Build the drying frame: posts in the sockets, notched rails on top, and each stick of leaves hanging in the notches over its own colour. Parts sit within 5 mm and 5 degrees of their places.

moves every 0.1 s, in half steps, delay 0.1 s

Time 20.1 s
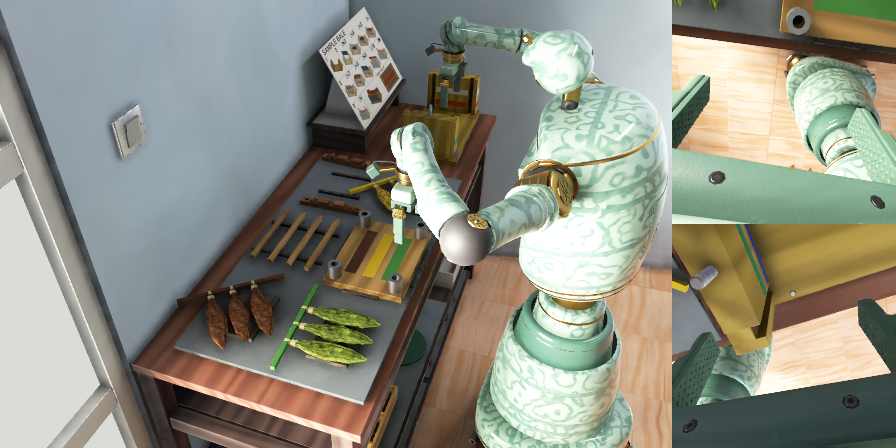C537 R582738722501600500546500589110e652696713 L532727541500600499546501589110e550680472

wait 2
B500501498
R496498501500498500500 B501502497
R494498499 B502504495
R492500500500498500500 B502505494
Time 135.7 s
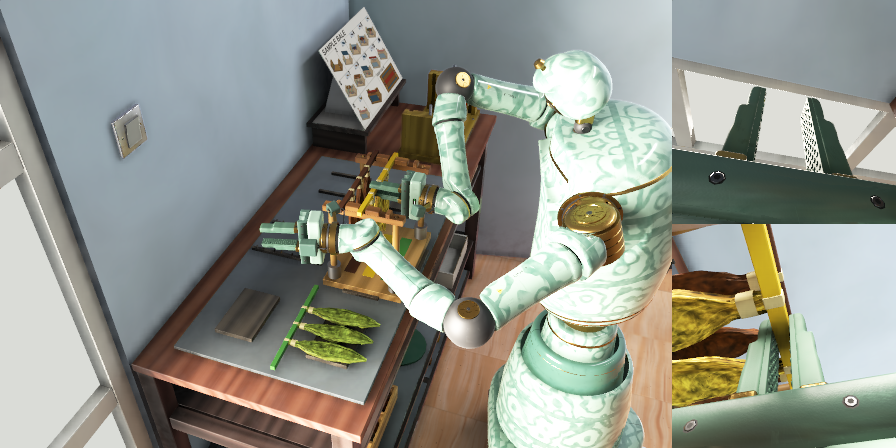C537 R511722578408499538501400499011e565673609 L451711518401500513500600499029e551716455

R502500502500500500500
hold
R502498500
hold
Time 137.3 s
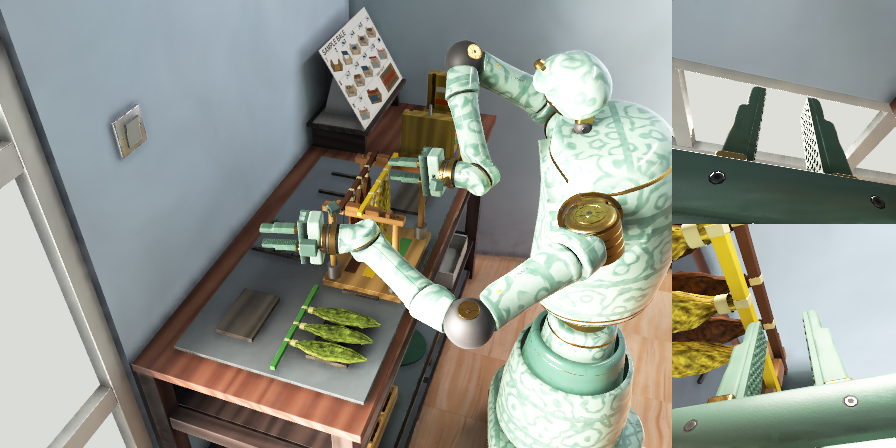C537 R524712587411515542484401503031e571660621 L451711518401500513500600499029e551716455

R488466607496516480500
R486476609499518486500e534524603
R483488610502520489500e531532589
R481496612503520495500e530536575 L500500500
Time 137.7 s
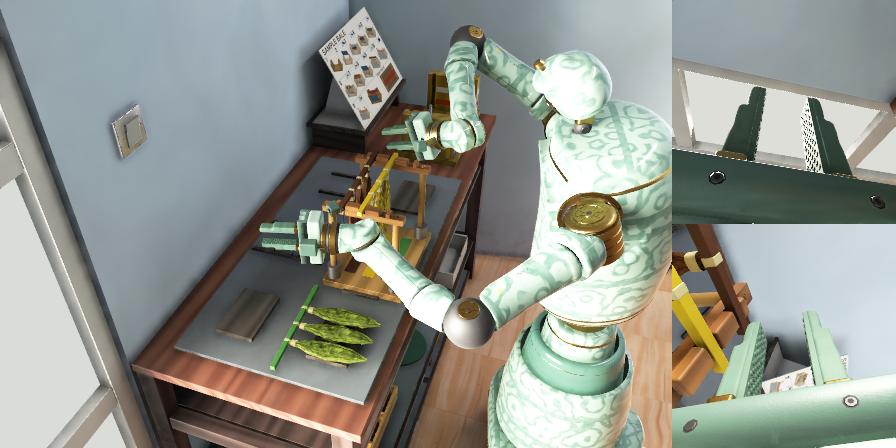C537 R522705611420532552468406510031e578663649 L451711518401500513500600499029e551716455

R481504612505520503500
R483508610506520509500
R485512610509522512500
R487514611510524516500
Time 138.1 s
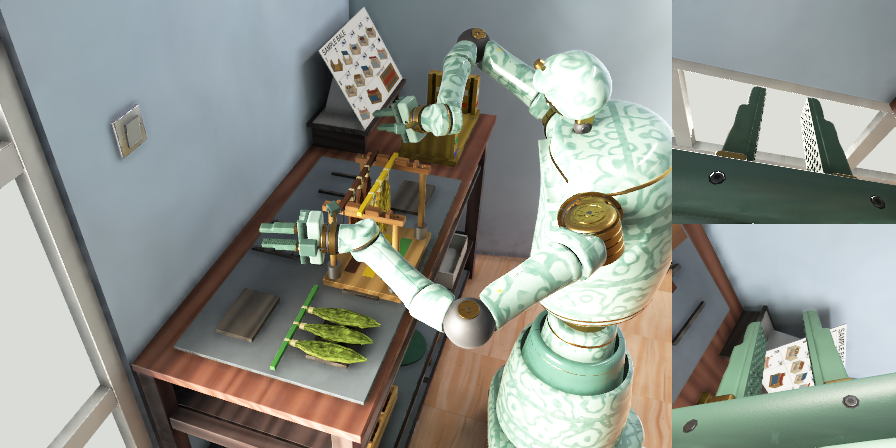C537 R518706636429530564470405512031e585671665 L451711518401500513500600499029e551716455

R490514608513522522500
R494514606514522526500
R499510598514520526500
R502506587513518524500e517526521
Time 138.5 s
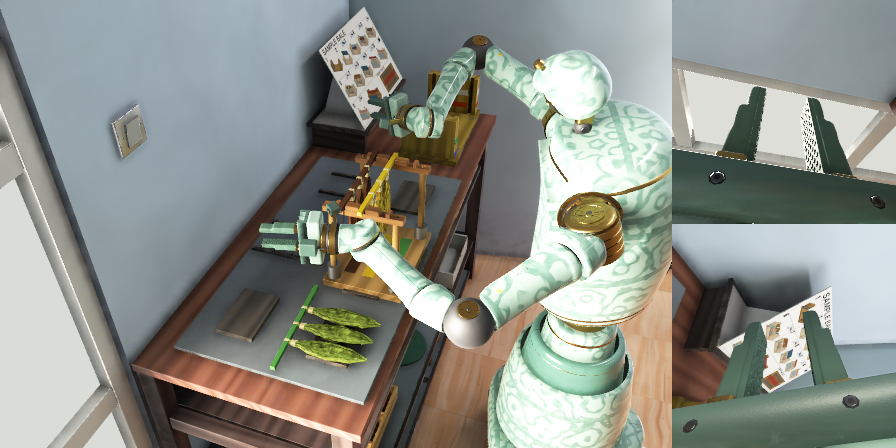C537 R516710661439514578486401507031e590680673 L451712518401500513500600499029e551716455

R504506567510512516500e515514515 Le500494498
R502502547506506509500e515508513
R503500524e510504508
Re502498502
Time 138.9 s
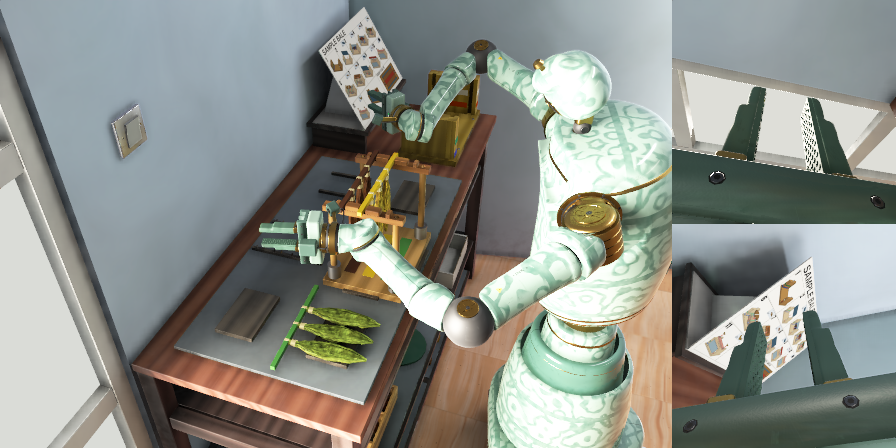C537 R516711676445500584499400500031e594684677 L451711518401500513500600499029e551715455

hold
hold
B500501499
B501507489
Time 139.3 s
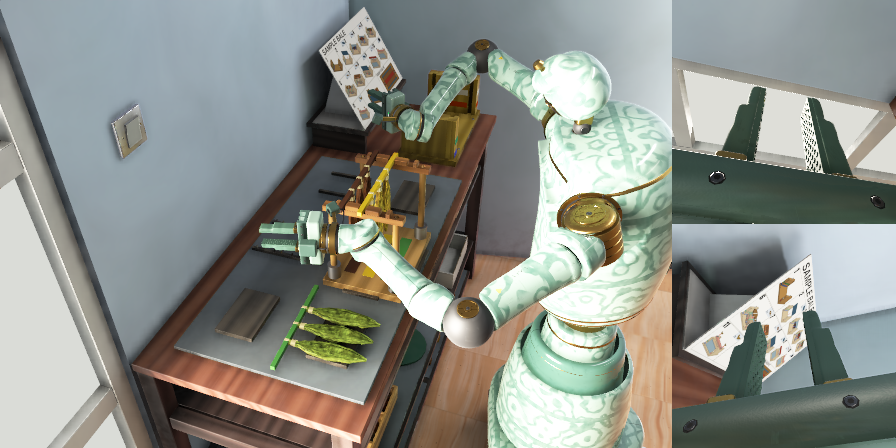C537 R516711677446500584499400500031e595684677 L451712518401500513500600499029e551715455

B502517472
B503528457
B503534447
B504534447
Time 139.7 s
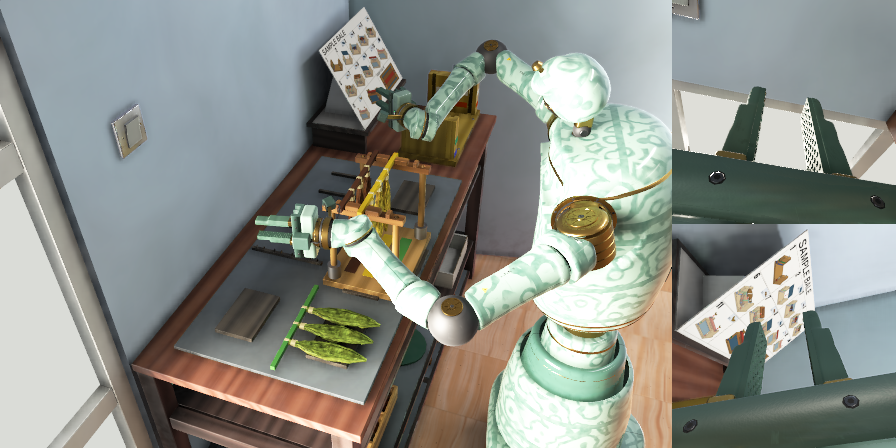C537 R524711681452500588499400500031e602684674 L447711527402500520500600499029e542715456

B503529455
B502519469
B501507488
R503500503
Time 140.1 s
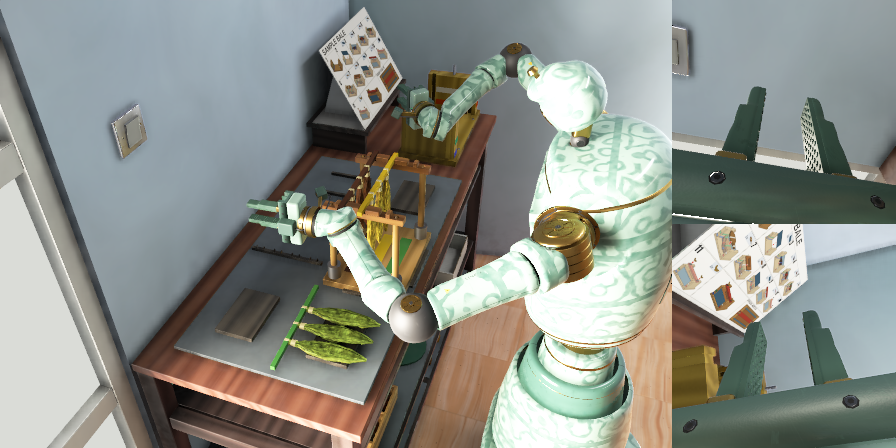C537 R539711684465500593499400500031e616684668 L442712542406500533500600499029e526715460

hold
hold
hold
hold
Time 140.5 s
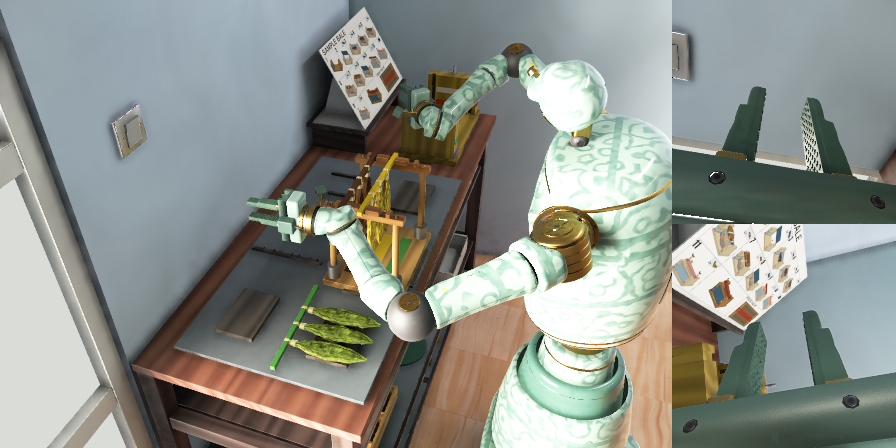C537 R539711684465500594499400500031e616684668 L442712543406500534500600499029e526715460

hold
L511522496498502492494
L520546490498504482500
L522554489498508472500
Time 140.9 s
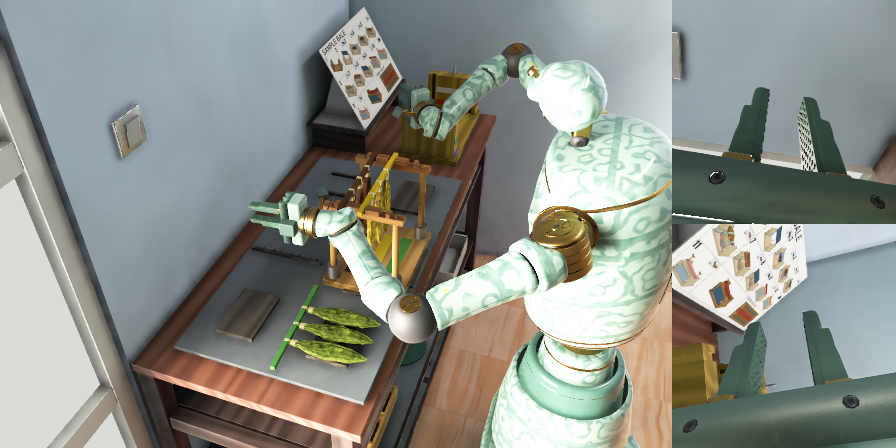C537 R539711684465500594499400500031e616684668 L443715542406504534504600498023e526716459

L521550491497510466500
L523548491496510464500
L523550491494510464500
L523550491494510462500
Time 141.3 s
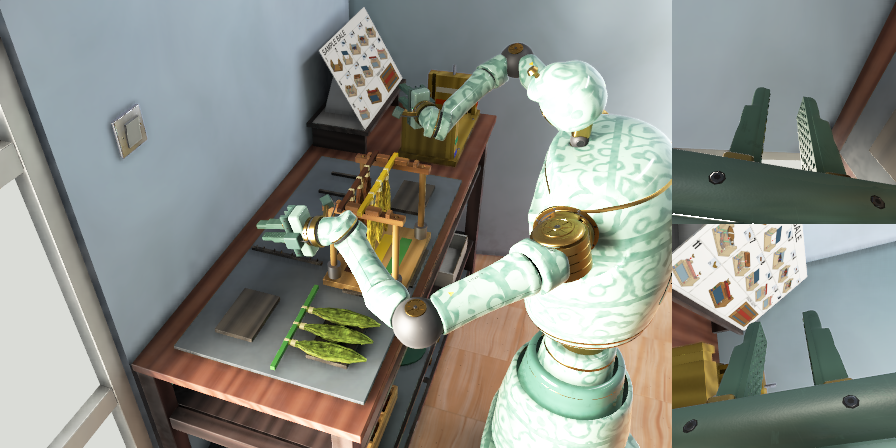C537 R539711684465500594499400500031e616684667 L448727540413528540529596495023e528713454

L520548490496510462500
L520548490496510462500
L520544488496510464500
L521546485496510462500
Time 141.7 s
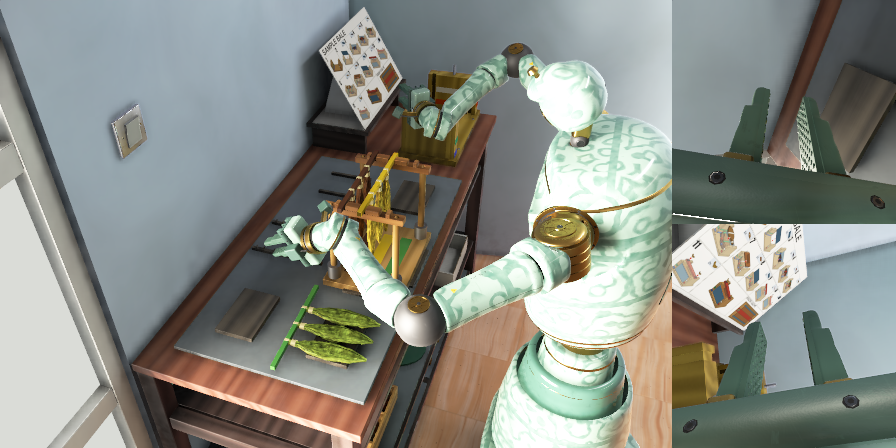C537 R539711684465500594499400500031e616684667 L452738538428553545554583488023e528709451

L521546485496508462500
L522544489496508462500e497486505
L523544491496510462500e492486512
L525544491496510462500e493496514
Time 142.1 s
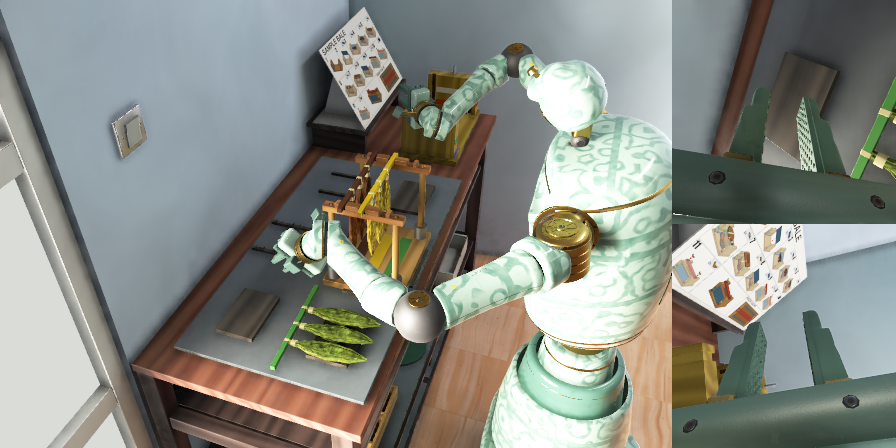C537 R539711684465500594499400500031e616684667 L457748535449572547574564482023e528706451

L527544490496508462500
L527540492496508462500
L527540494496508462500
L527540494496508462500
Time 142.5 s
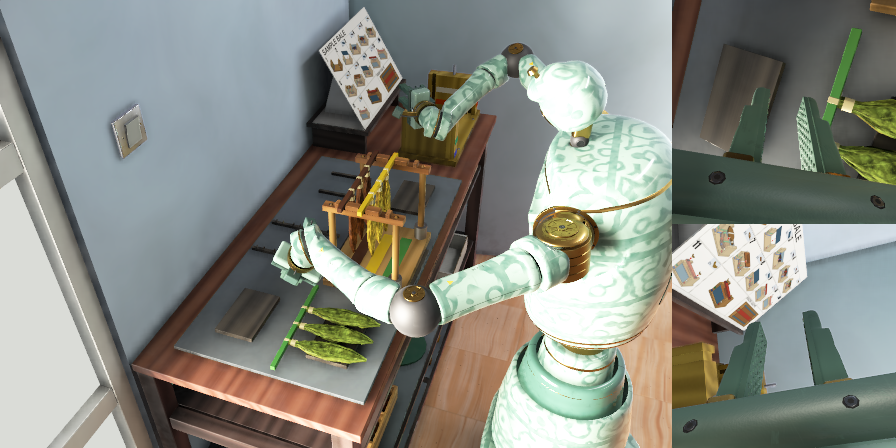C537 R539711684465500594499400500031e616684668 L462758533475585547588540475023e527706454

L526538497494508464500
L523538501494508464500
L520536506495508468500
L516534509497504478500
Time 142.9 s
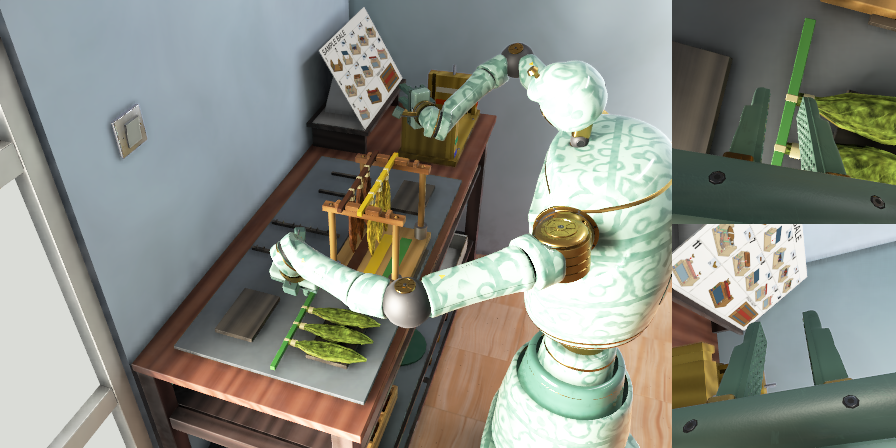C537 R539711684465500594499400500031e616684668 L467767532502590544594513468023e524709463

L513532512499502486500
L508520507
hold
hold
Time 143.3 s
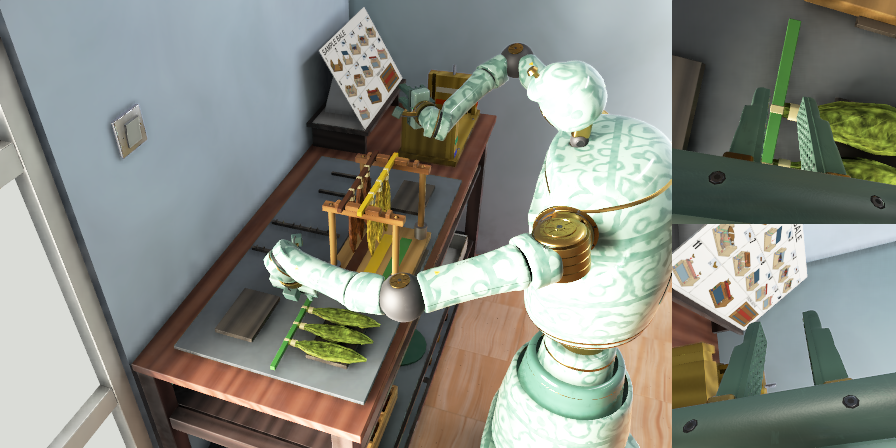C537 R539711684465500594499400500031e616684668 L470773534511590543594504467023e523713470

L500520510498500500500
L502540520
L505546523
L504540520
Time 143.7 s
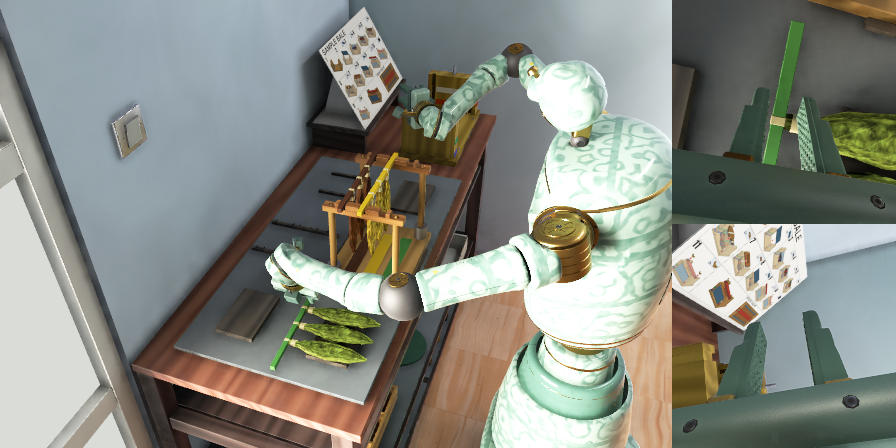C537 R539711684465500594499400500031e616684668 L470779537511590542594504466023e522715473

L505530513
L504518509500500500500
L501508506
L500504502
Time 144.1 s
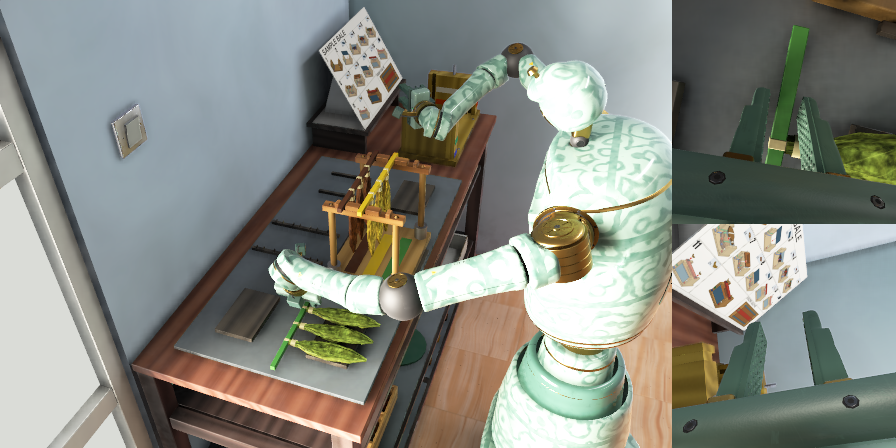C537 R539711684465500594499400500031e616684668 L471785540512590542594504466023e523719477

hold
hold
L500498500500500500476
hold
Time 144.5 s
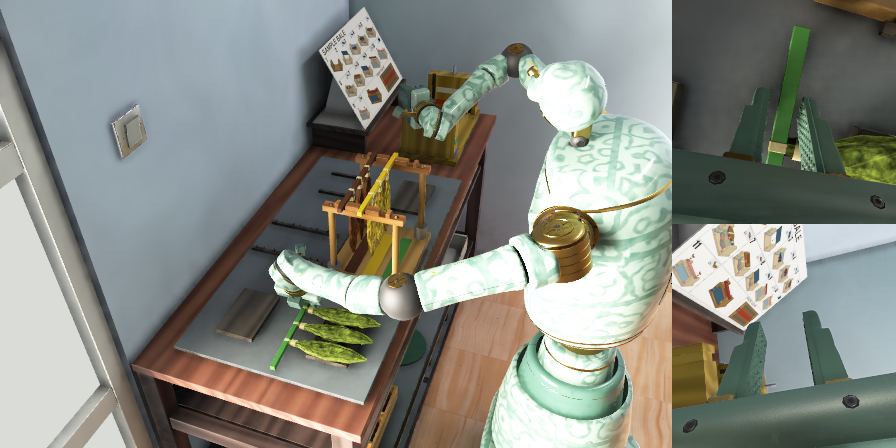C537 R539711684465500594499400500031e616684668 L471785540511590542594504467023e523719477

hold
hold
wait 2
L502468500e496478489
L502434500e494460481
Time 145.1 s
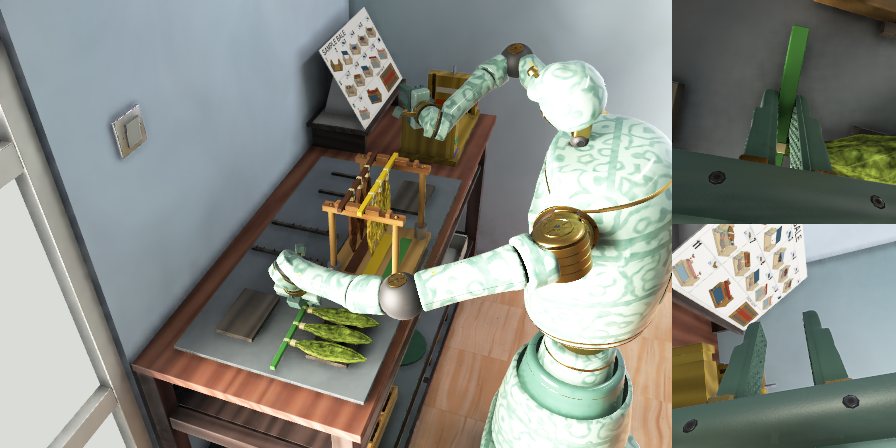C537 R539711684465500594499400500031e616684668 L471785540512590542594504466011e523719478

L504408499
L504398501499500504500
L502394502501502514500
L505392503503506522500
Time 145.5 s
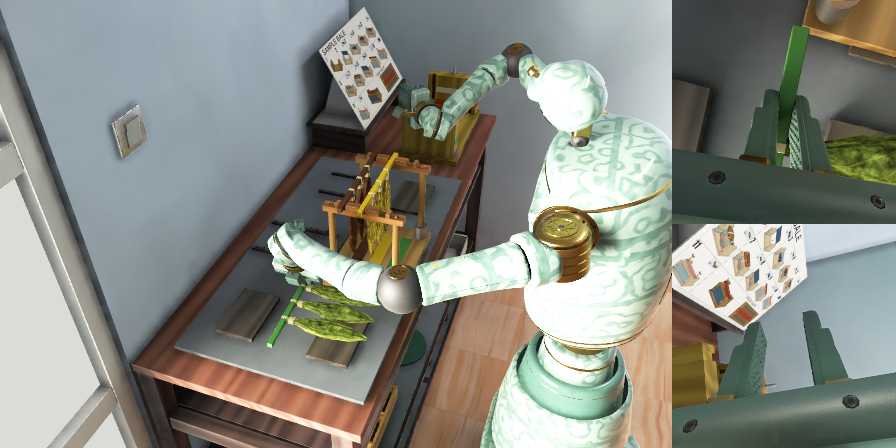C537 R539711684465500594499400500031e616684667 L471764541508590543594508467011e522709472

L509392506504508528500
L514390507505506532500e511450455
L518394508505506532500e514452458
L523396511507506531500e513460466
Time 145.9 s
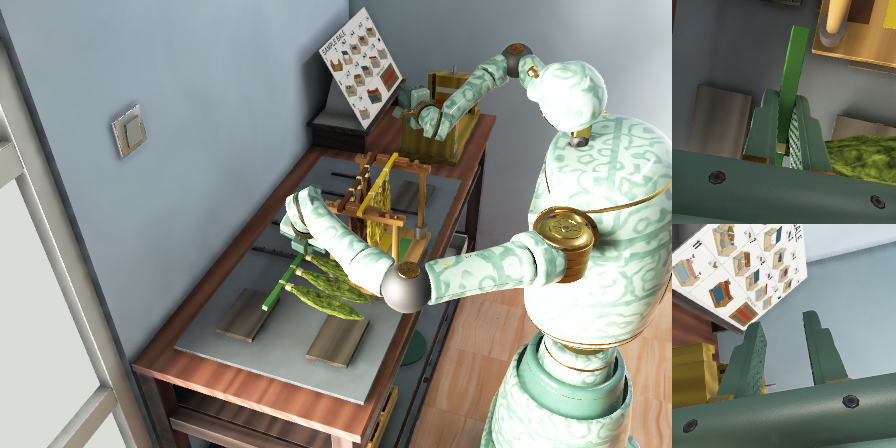C537 R539711684465500594499400500031e616684668 L472740542489588546588530463011e523699462

L528394515507506533500e514462470
L534396515507504533500
L541402520509504531500
L546404523511504530500
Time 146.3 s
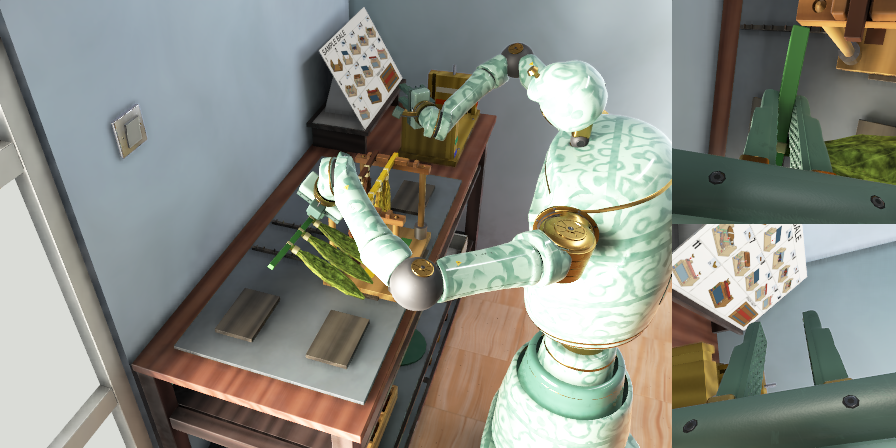C537 R539711684465500594499400500031e616684668 L479717546469580552576554463011e527690455

L548406524511504530500
L549406526511504532500
L550406532511504532500
L549408539513504530500
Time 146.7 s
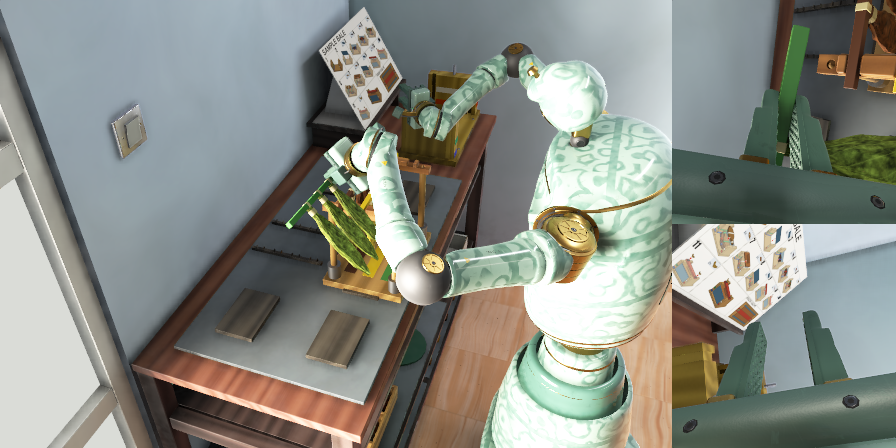C537 R539711684465500594499400500031e616684668 L489696552452565559559574467011e529684452

L547410547515502532500
L547414555515502532500e496464531
L549426565515502532500e495460546
L552438573517502531500e491470555
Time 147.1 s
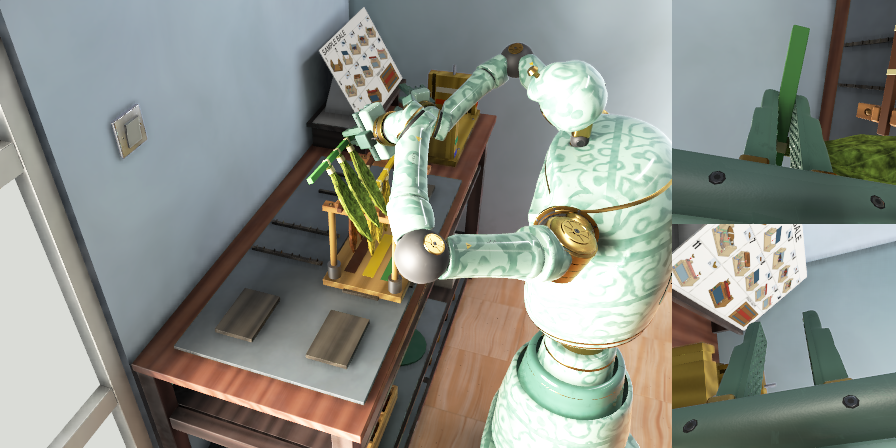C537 R539711684465500594499400500031e616684667 L499676563440545567539589475011e529677457

L556454580519502531500
L561468583519502531500
L565486584519502531500
L567498582518502529500
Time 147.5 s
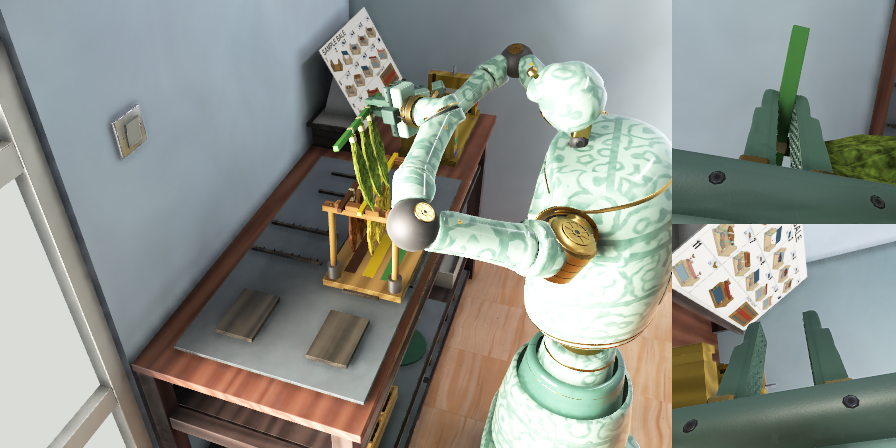C537 R539711684465500594499400500031e616684668 L512667581434519572516598488011e526672472

L569514575515502523500
L570528567512502518500
L557550545506500511500
L543572521
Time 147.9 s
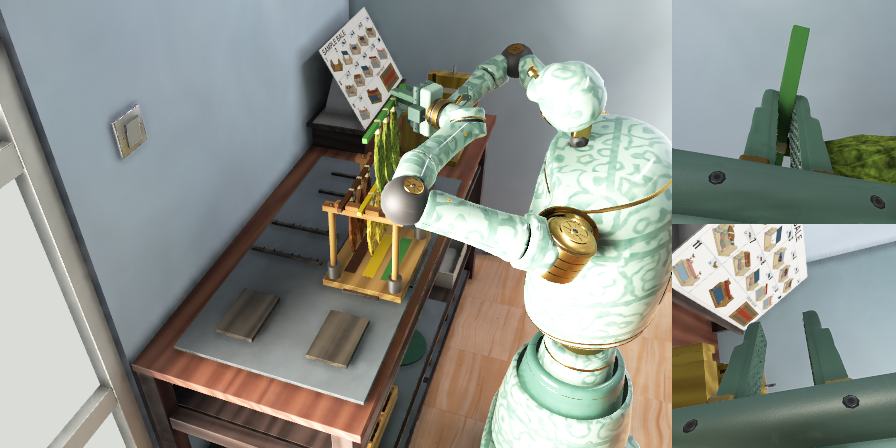C537 R539711684465500594499400500031e616684668 L527672597433501574500600499011e525674494

L528590508
L515602505e491558524
L509606502e491562516
L506604501e492566512
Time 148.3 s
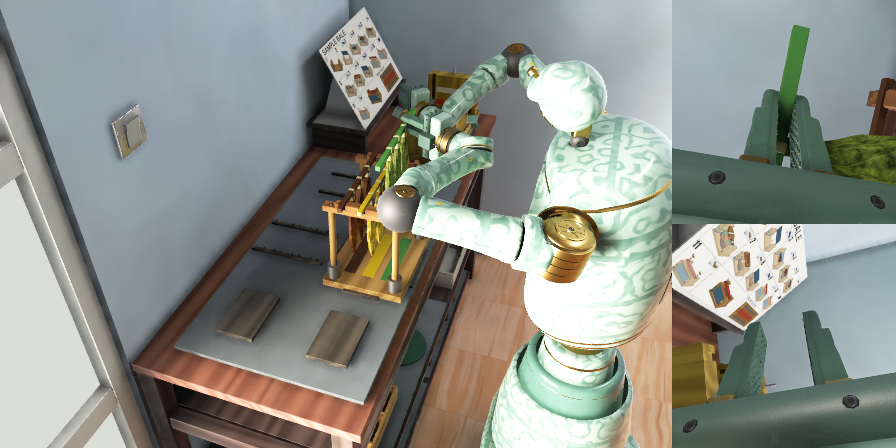C537 R539711684465500594499400500031e616684668 L533693600433499574499600500011e524685503

L504600499e496564511
L502590498e499556506
L502570498e501544504
L502546500e501526504
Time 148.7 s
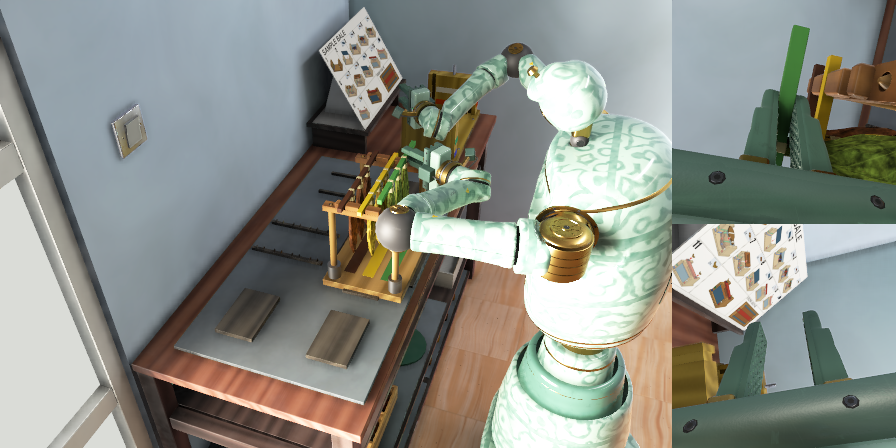C537 R539711684465500594499400500031e616684667 L533714599433500574499600500011e523699506

L502524500
hold
L502500498
hold
hold
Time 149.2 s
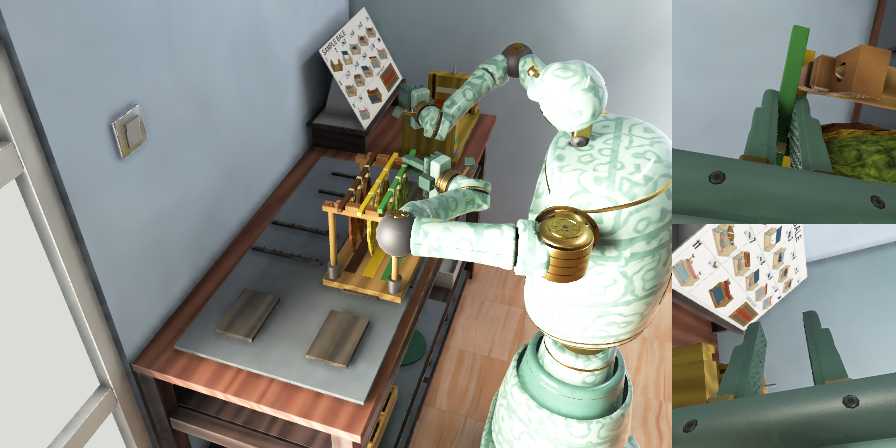C537 R539711684465500594499400500031e616684667 L534719599433500574500600500011e523703506

hold
L502500500
L503504497500502500500
L503508495
L502508498
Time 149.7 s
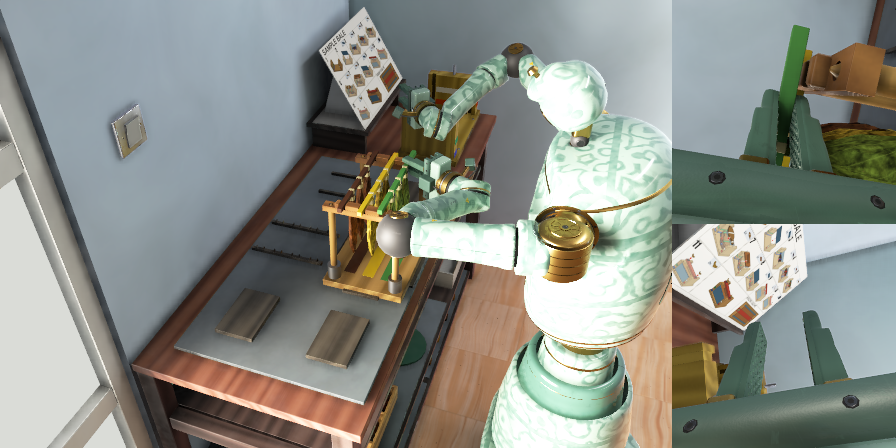C537 R539711684465500594499400500031e616684668 L534720599434500575500600500011e523703506

L502508500
L502510500
L502510500
L500508500
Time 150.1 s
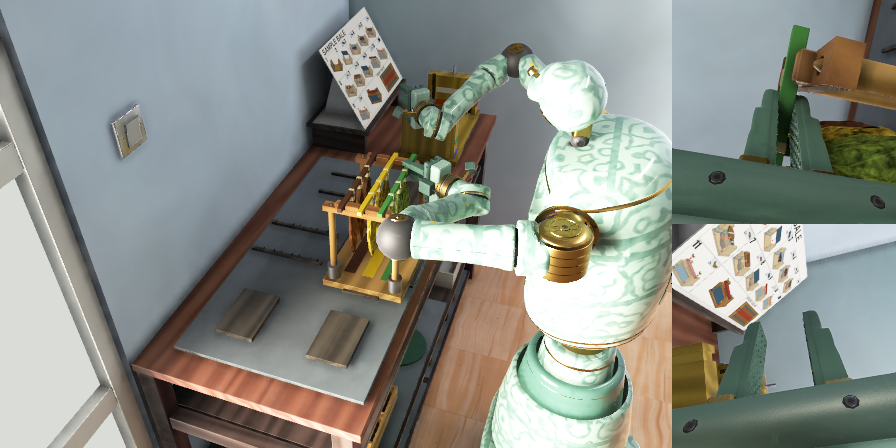C537 R539711684465500594499400500031e616684668 L534722599434500575500600500011e523705506

L500506498
L502504498
hold
hold
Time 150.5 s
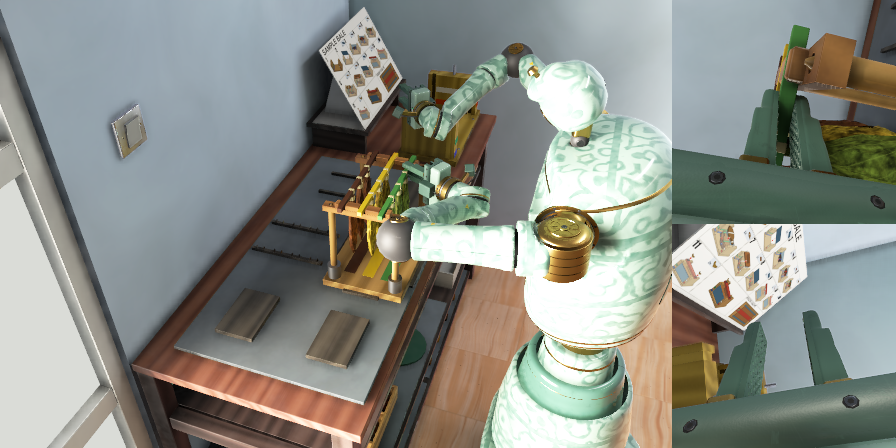C537 R539711684465500594499400500031e616684667 L534723599434499575499600500011e523706506

L500498500500500500500
hold
hold
hold
L502500500500500500513
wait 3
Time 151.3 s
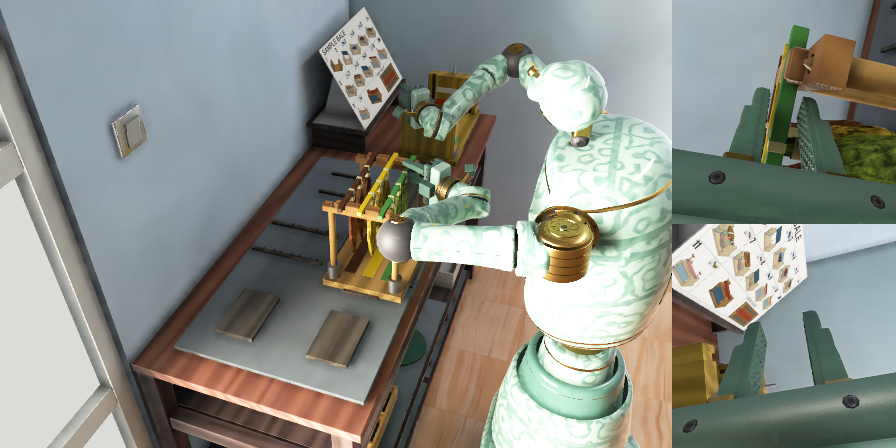C537 R539711684465500594499400500031e616684667 L534723599433499575499600500024e523707506

hold
hold
hold
hold
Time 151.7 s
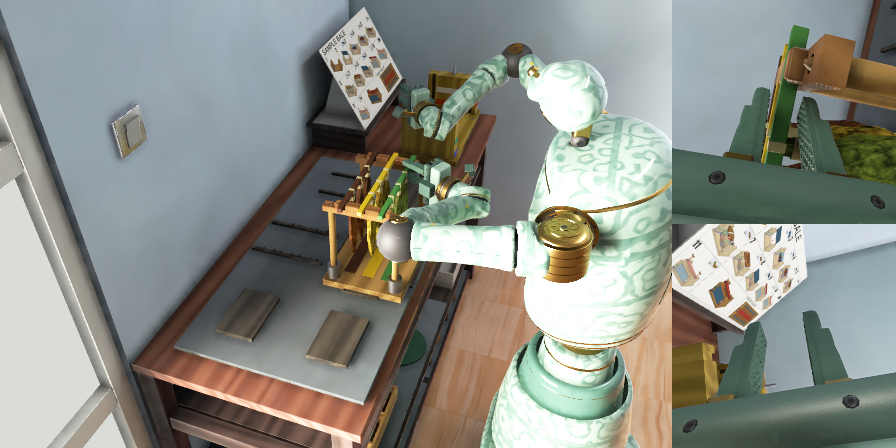C537 R539711684465500594499400500031e616684668 L534723599433499575499600500024e523707506

L518500480500502500500
L535498464500504502500
L533486474506510509500
L522470495511518512500e493464487
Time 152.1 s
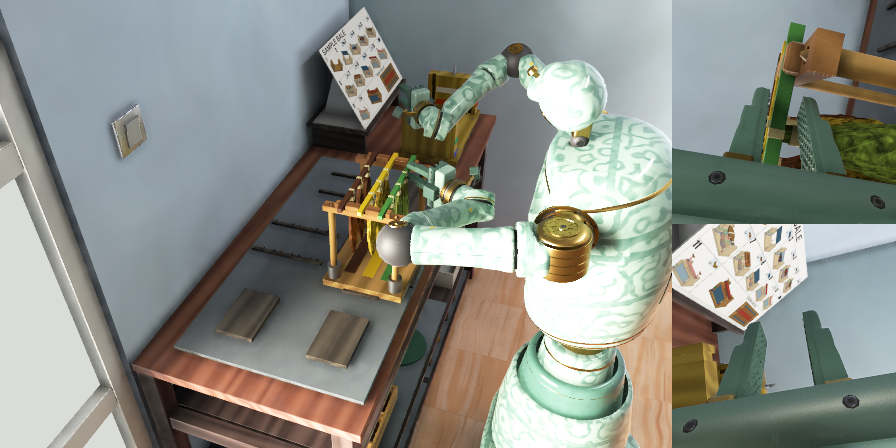C537 R539711684465500594499400500031e616684668 L538723595435499576499600500024e523709504

L514452517508526510500e493424485
L511438532503532505536e496398480
L513426534496534499500e505382474
L517418531490532492500e513380466
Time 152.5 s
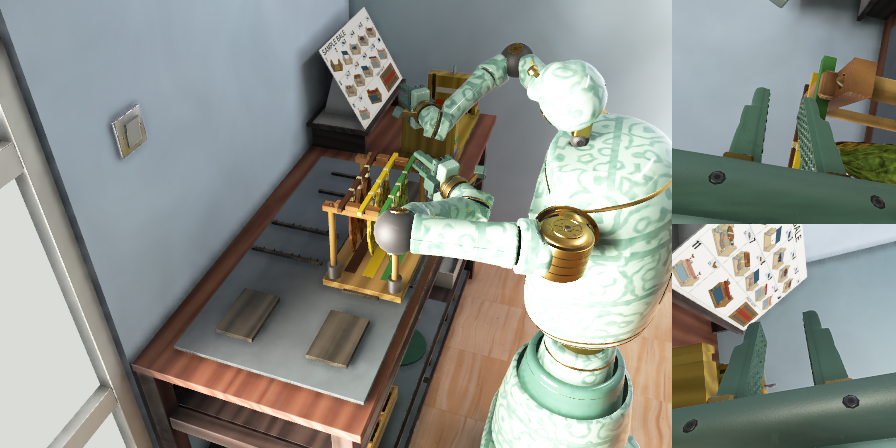C537 R539711684465500594499400500031e616684667 L541713598450490586493599507033e522694501

L520412528490526492500e523388473
L521414524491518494500
L516434519
L509454512
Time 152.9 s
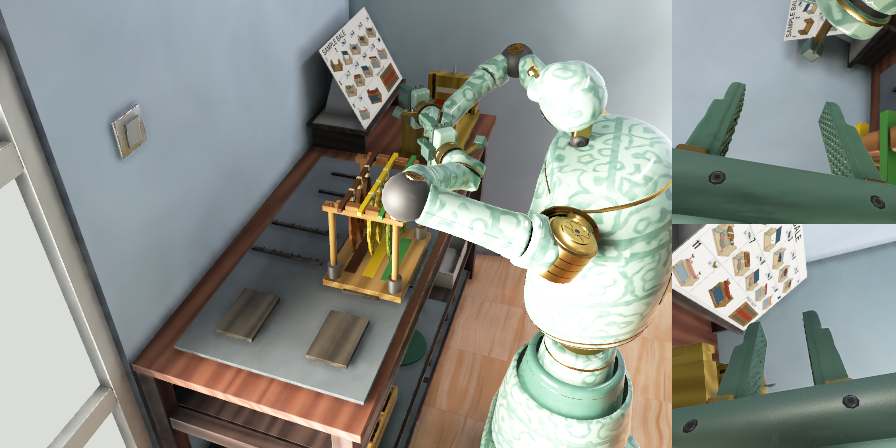C537 R540711684465500594499400500031e616684668 L545695604467499595499600501060e526671495

L503476505
L502490502
hold
hold
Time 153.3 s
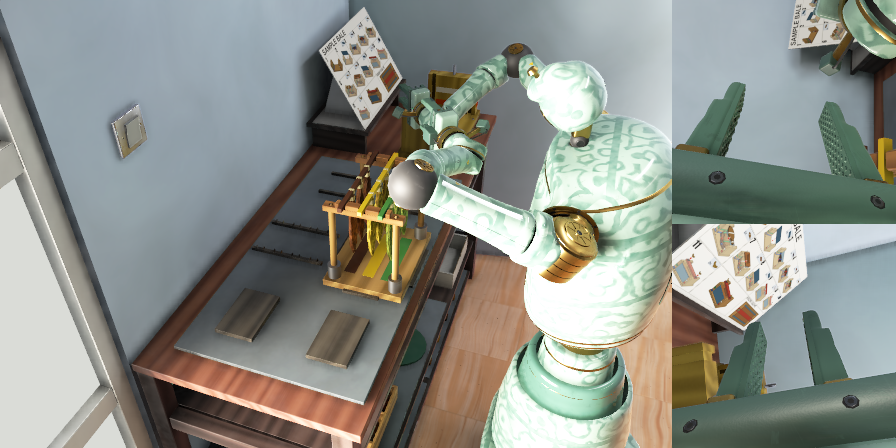C537 R539711684465500594499400500031e616684668 L546689606468500595499600500060e528666495

hold
hold
hold
hold
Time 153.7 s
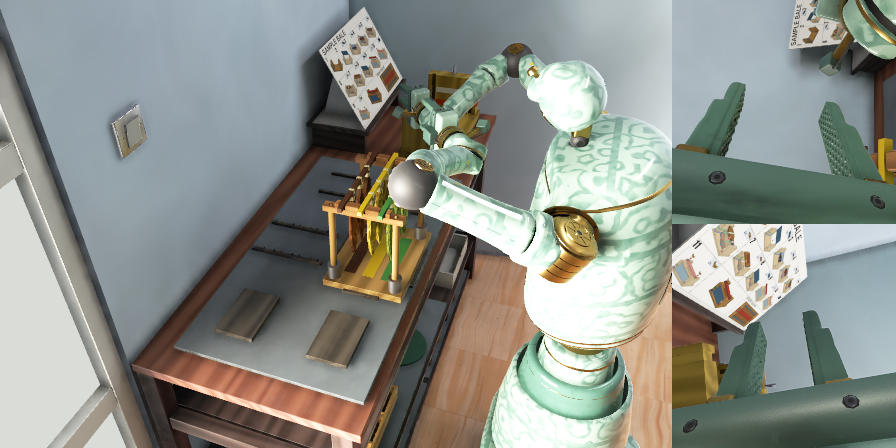C537 R539711684465500594499400500031e616684668 L546689606468500595499600500060e528666495

hold
hold
hold
hold
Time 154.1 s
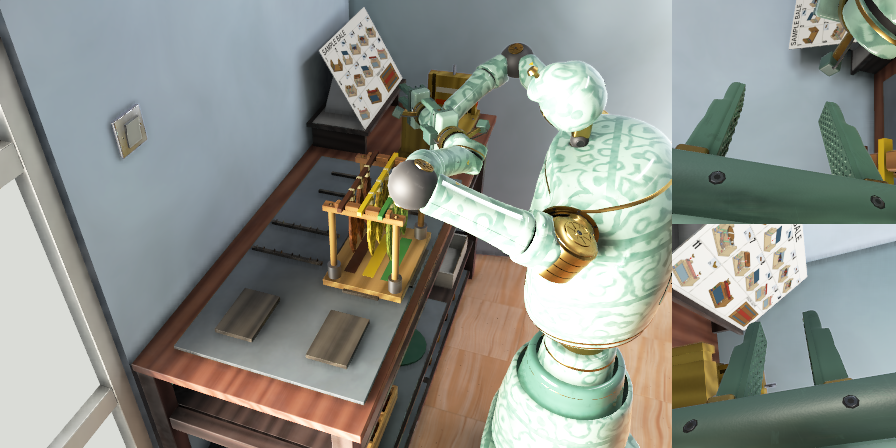C537 R539711684465500594499400500031e616684668 L546689606468499595499600500060e528666495

done
